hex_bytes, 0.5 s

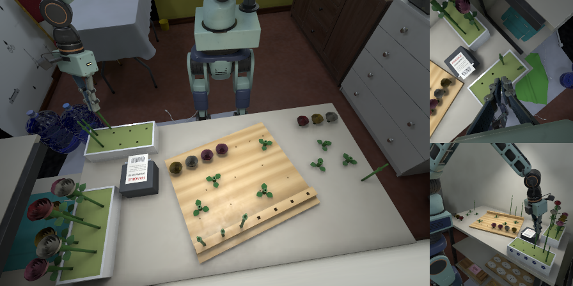R -455 507 487, -10 95 -30, -94 0 33, 4. Base. Camera 1524, -4 85 53, 100 5 0

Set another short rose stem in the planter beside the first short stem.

7B88368AA7F77FB812FFF800800800
